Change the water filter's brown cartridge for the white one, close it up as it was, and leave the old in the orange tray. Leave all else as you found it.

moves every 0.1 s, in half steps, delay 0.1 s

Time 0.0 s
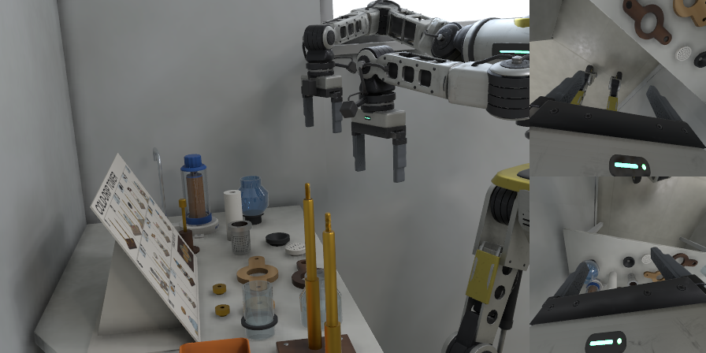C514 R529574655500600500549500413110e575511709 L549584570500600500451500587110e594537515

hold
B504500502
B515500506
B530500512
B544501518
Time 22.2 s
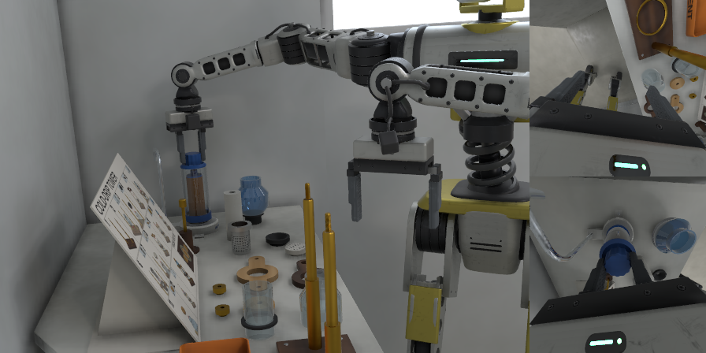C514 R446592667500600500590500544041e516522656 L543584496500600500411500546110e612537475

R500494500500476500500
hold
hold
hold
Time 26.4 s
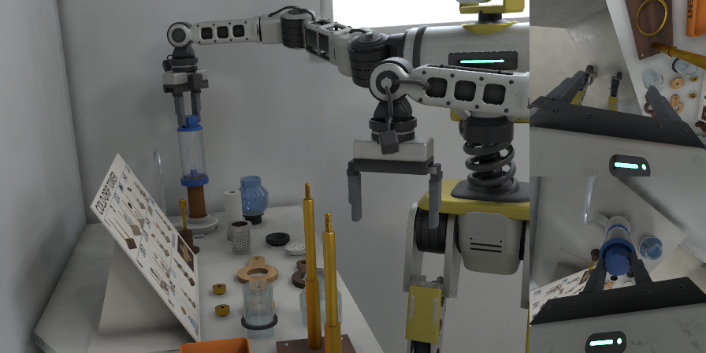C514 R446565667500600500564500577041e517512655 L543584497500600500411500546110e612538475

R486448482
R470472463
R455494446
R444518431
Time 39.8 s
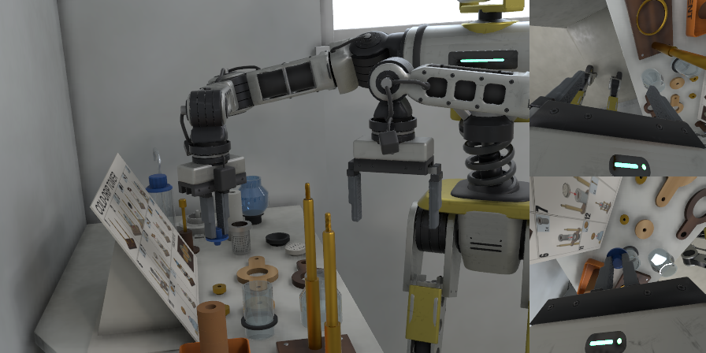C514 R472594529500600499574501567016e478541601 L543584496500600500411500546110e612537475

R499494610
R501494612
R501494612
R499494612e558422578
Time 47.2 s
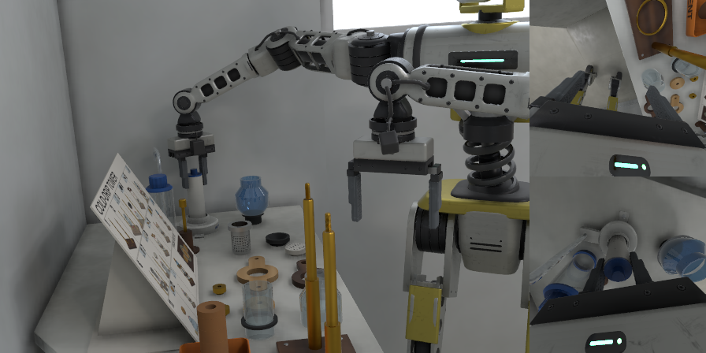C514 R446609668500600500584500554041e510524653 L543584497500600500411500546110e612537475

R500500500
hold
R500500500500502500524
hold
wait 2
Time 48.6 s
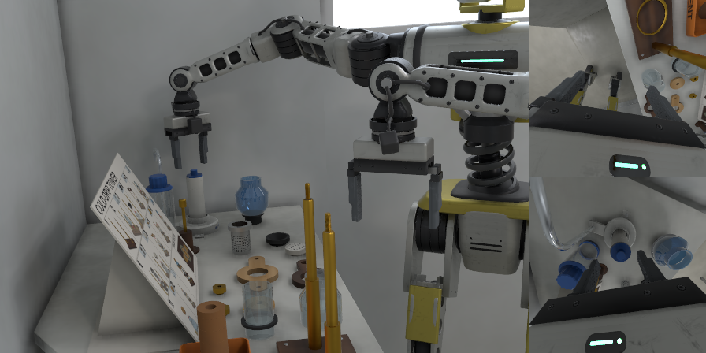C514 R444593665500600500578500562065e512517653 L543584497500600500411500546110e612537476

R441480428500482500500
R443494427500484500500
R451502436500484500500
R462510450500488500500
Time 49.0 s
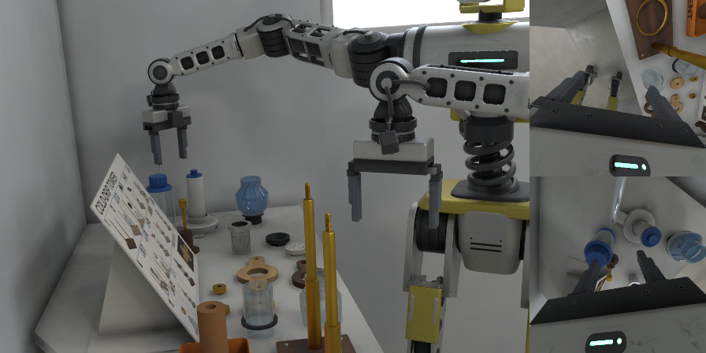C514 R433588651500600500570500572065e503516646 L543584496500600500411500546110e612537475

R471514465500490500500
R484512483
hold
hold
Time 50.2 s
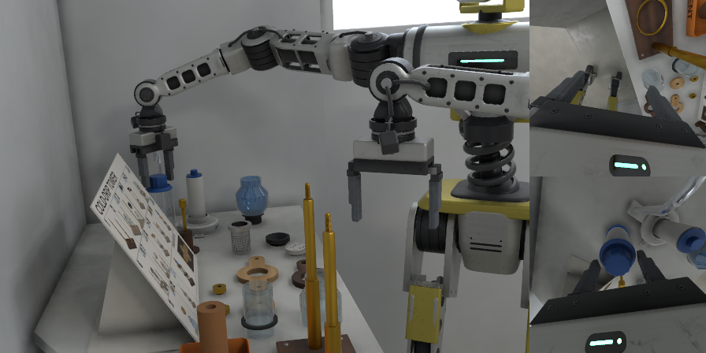C514 R427599643500600500564500577065e495522640 L543584496500600500411500546110e612537475

R500500500500500500460
R500500502500500500460
R500500502500500500460
R500500500500500500490
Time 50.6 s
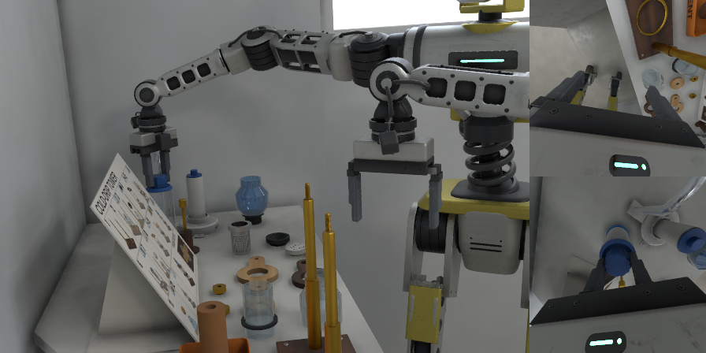C514 R427599643500600500564500577041e495522640 L543584496500600500411500546110e612537475

R500498500500500500490
R500482500500500500490
R500460500
R502434500500502500500
R504414501
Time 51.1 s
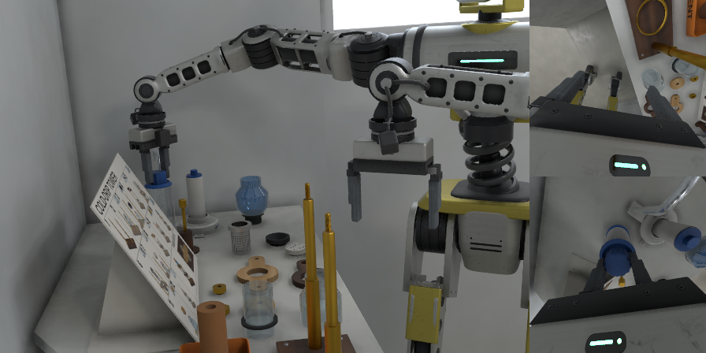C514 R427595643500600500564500577041e496521641 L543584497500600500411500546110e612537475

R511402502500502500500
R517396505
R529396511500502500500
R539402521
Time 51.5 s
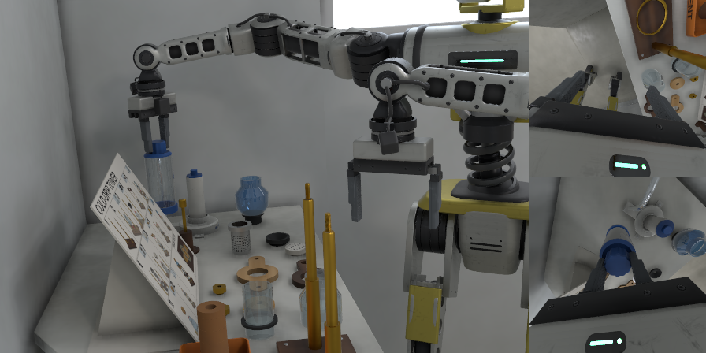C514 R429576644500600500565500576041e501514644 L543584497500600500411500546110e612537476

R552416537e550458525
R559432554500502500500e556464528
R556454567e554478526
R545472573498502500500e539490521
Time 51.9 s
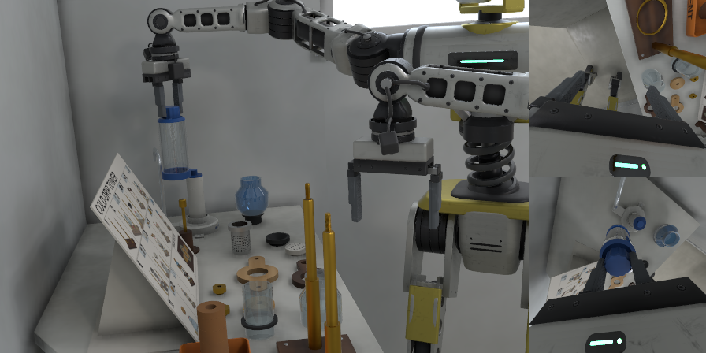C514 R439557652500600501566500575041e511506649 L543584496500600500411500546110e612538476

R529494568
R517514554500502498500
R506542531
R500566512502502500500
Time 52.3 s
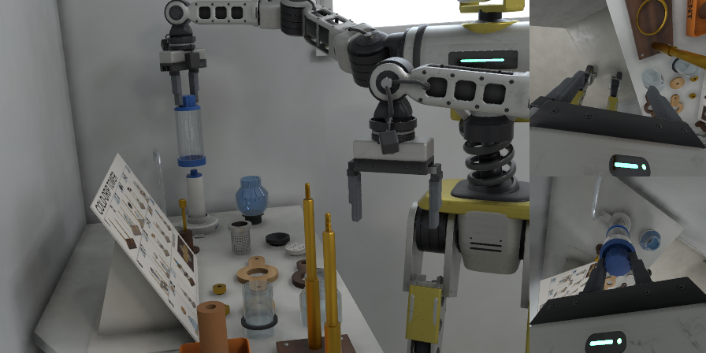C514 R446555665500600499567500574041e517506653 L543584497500600500411500546110e612537475

R498584502
R500592500500502500500
R500588498500502500500
R500576500500502500500
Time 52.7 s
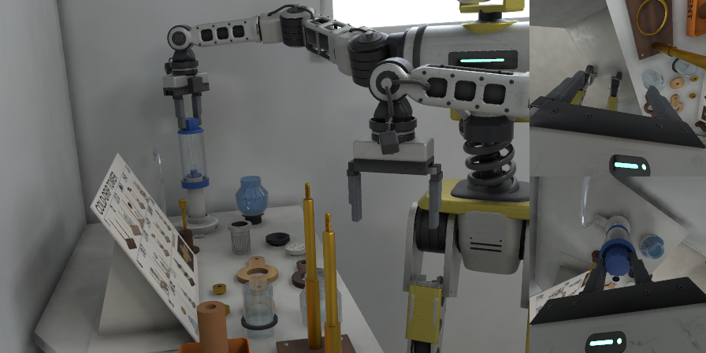C514 R446572667500600500568500573041e517513655 L543584497500600500411500546110e612537475

R500558500500502500500
R500540500
R500520500
R500506500
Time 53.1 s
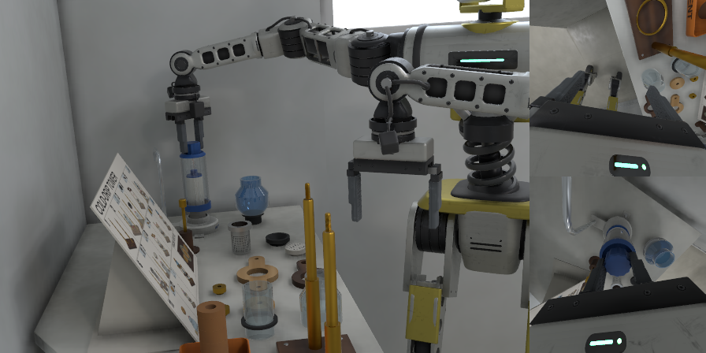C514 R446585667500600500569500572041e516519656 L543584497500600500411500546110e612537475

hold
hold
R500510500
R498522500
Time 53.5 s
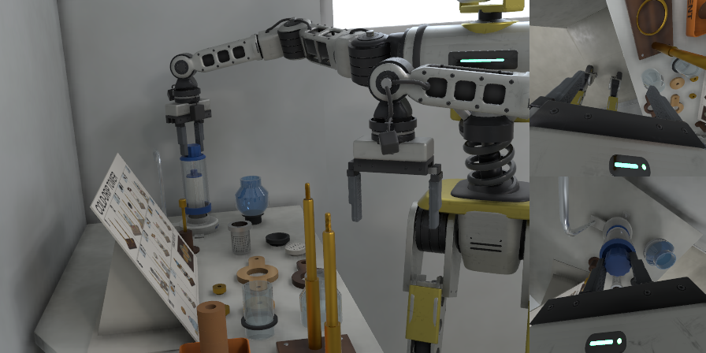C514 R446587667500600500569500572041e516519656 L543584496500600500411500546110e612537475

R498526500
R500522500
R502512500
hold
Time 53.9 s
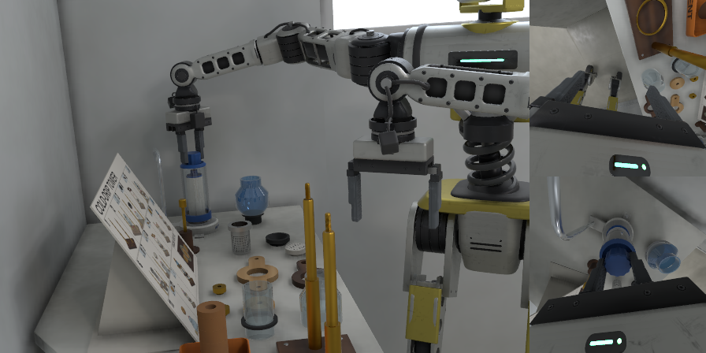C514 R446592667500600500569500572041e515521656 L543584497500600500411500546110e612537475

R500500500
hold
R500500500500508500500e502492498
R500500500500544500500e497488496
R500500500500582500500
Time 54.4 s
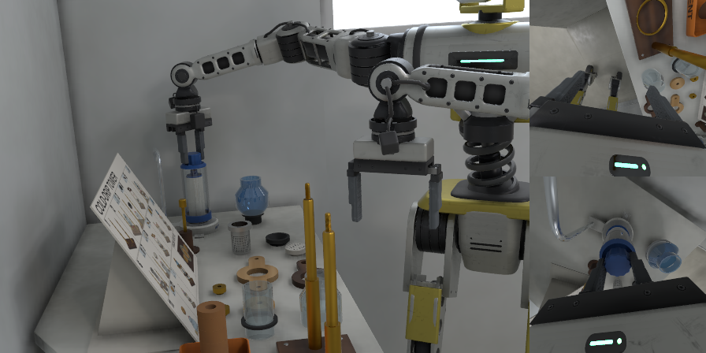C514 R446592667500600500573500568041e515521655 L543584496500600500411500546110e612538475

R500500500500600500500
R500500500500604500500
R500500500500604500500
R500500500500604500500
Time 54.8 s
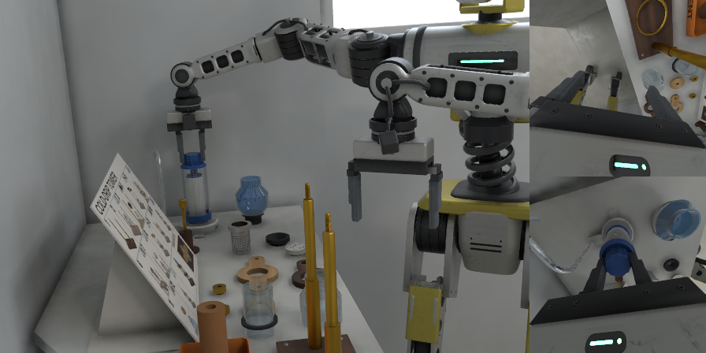C514 R446592667500600500600500502041e515519655 L543584496500600500411500546110e612538475

R500500500500606500500
R500502500500606500500
R500502500500606500500e495482493
R500502500500604500500
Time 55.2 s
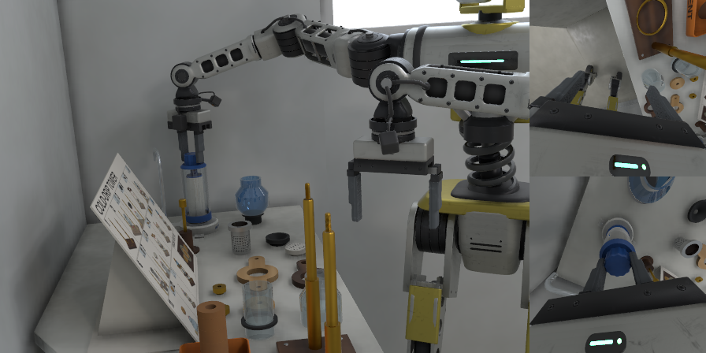C514 R446592667500600500573500432041e514517654 L543584496500600500411500546110e612538475

R502502500500604500500
R502502500500606500500
R502502500500606500500
R502502500500604500500
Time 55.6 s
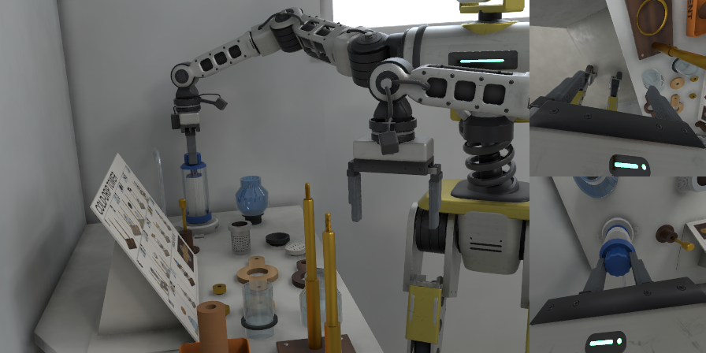C514 R446592667500600500505500400041e513513653 L543584497500600500411500546110e612537476

R502502500500604500500e490482490
R502502500500606500500
R502502500500606500500
R502502500500604500500
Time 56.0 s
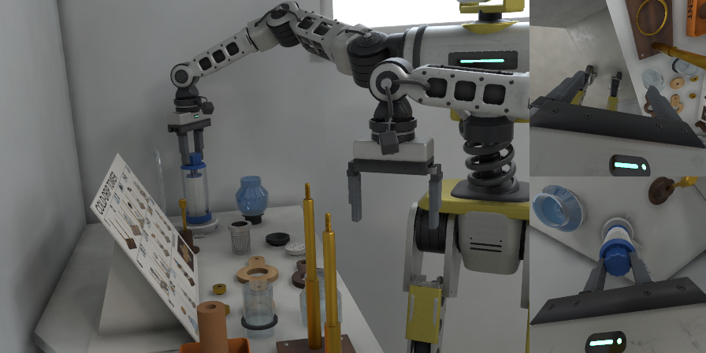C514 R446592667500600500434500425041e511510651 L543584496500600500411500546110e612538475

R502502500500604500500
R502502500500606500500
R502502500500606500500e484482483
R502502500500604500500
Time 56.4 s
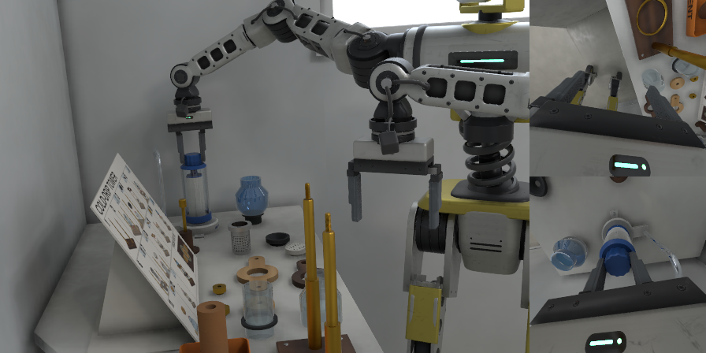C514 R446592667500600500400500493041e509507648 L543584496500600500411500546110e612537475

R502502500500604500500
R502502500500606500500e495496495
R502502500500606500500e498500500
R500502500500598500500
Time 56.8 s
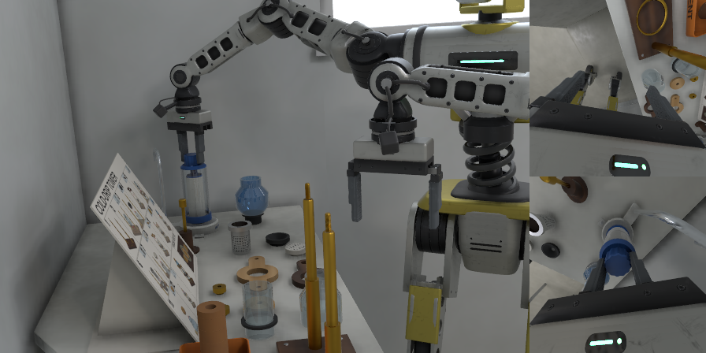C514 R446592667500600500423500564041e507504645 L543584496500600500411500546110e612538475

R500502500500562500500e500500500
hold
hold
hold
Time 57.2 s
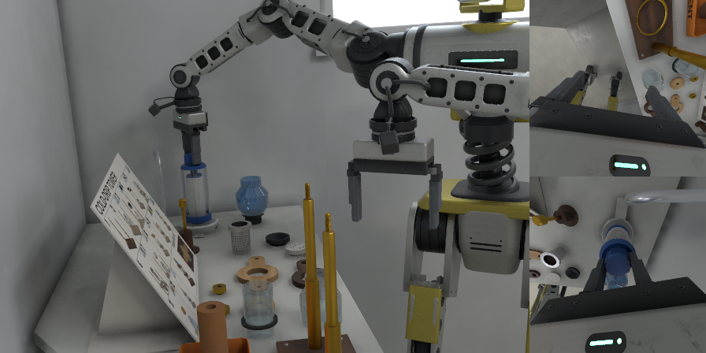C514 R446592667500600500452500588041e506505645 L543584497500600500411500546110e612537475

R502502500500500500515
hold
hold
hold
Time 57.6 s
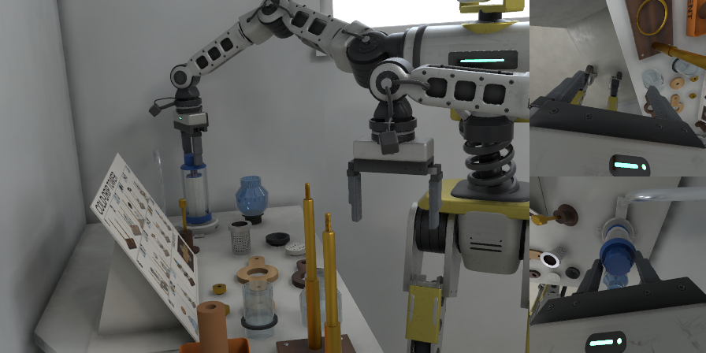C514 R446593667500600500452500588056e507504646 L543584497500600500411500546110e612537475

R498500500500492500500
R498500500500458500500
R500500498500420500500
R500500500500400500500
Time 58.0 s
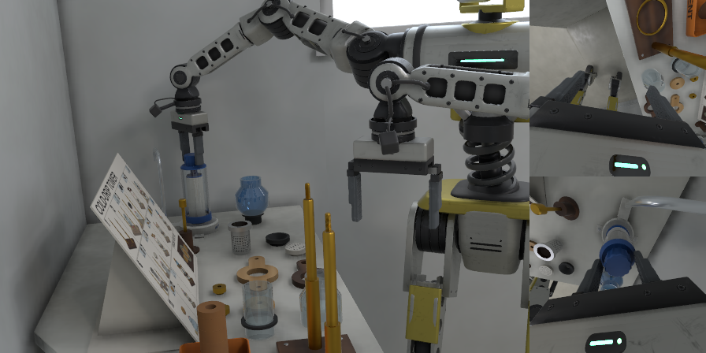C514 R446593667500600500435500576056e507505646 L543584496500600500411500546110e612537475

R500500500500396500500
R500500502500396500500
R500500500500398500500
R500500500500398500500
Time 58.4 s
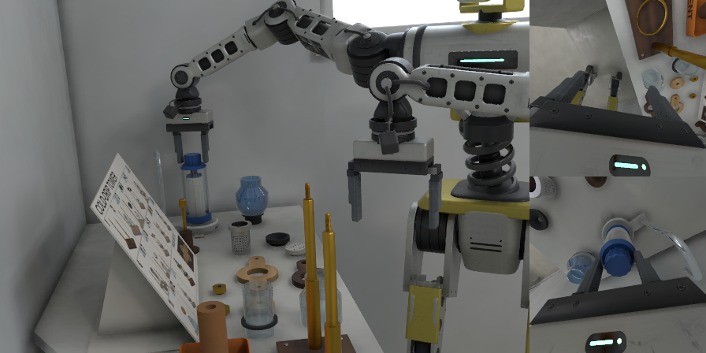C514 R446593667500600500401500510056e510508649 L543584496500600500411500546110e612537475

R500500500500396500500
R500500500500396500500e505512507
R500500500500396498500
R500498500500396498500
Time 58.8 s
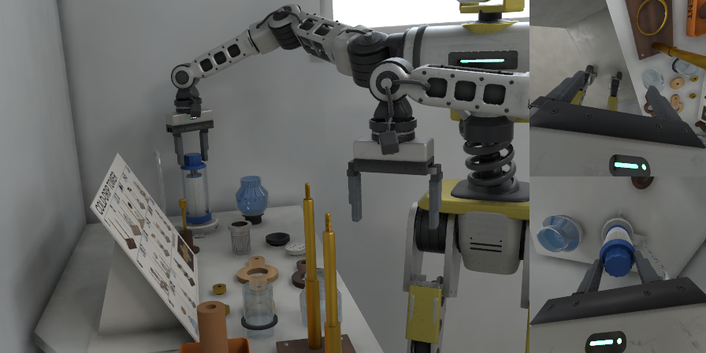C514 R446593667500600500421500439056e512512652 L543584497500600500411500546110e612538475

R500500500500396500500
R500500500500398502500
R500500500500398500500
R500500500500396500500
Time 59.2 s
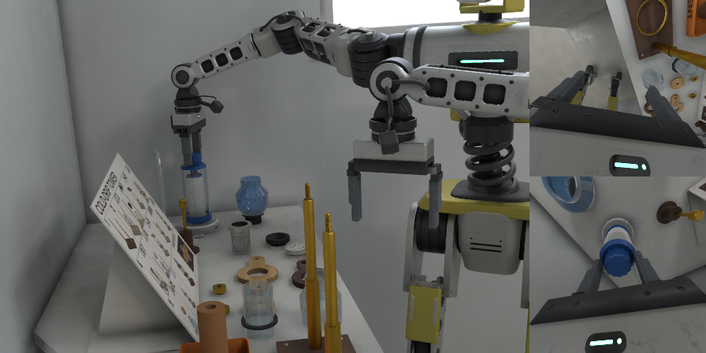C514 R446592667500600500484500401056e513515653 L543584497500600500411500546110e612538475

R500500500500396500500
R500500500500396500500
R500500500500396500500e500506502
R500500500500396500500
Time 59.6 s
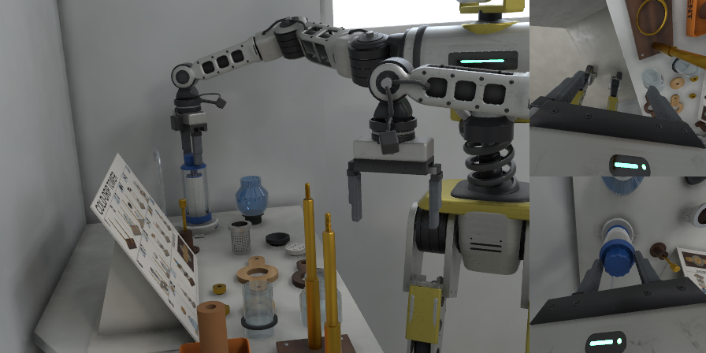C514 R446592667500600500557500418056e515518655 L543584497500600500411500546110e612538475

R500500500502396500500
R500500500500396500500
R500500500500404500500
R500500500500440500500
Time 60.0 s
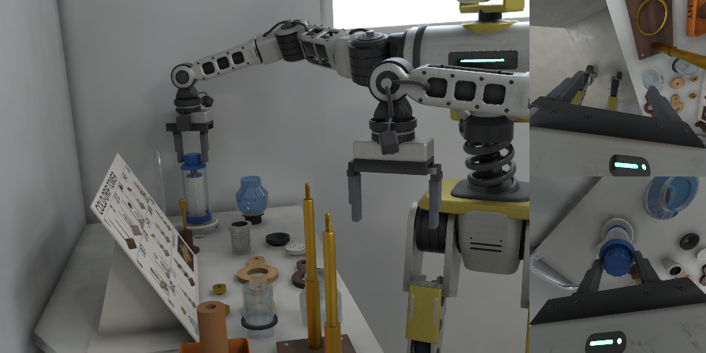C514 R446592667500600500598500480056e515520655 L543584497500600500411500546110e612537475

R500500500500478500500
R500500500500496500500
hold
R500500500500500500460
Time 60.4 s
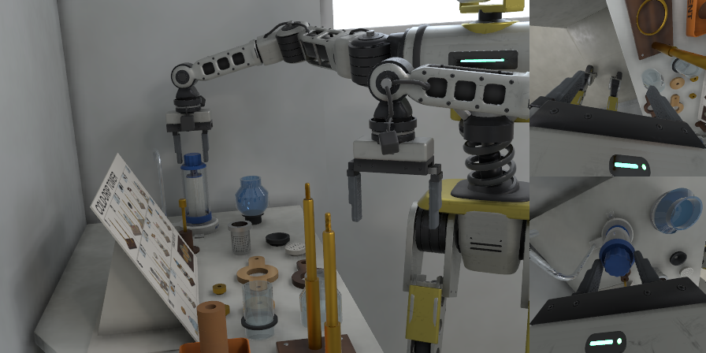C514 R446592667500600500600500498056e515521655 L543584497500600500411500546110e612537475

R500500500500500500460
R500500500500500500460
R500500500500502500490
R500500500500508500490
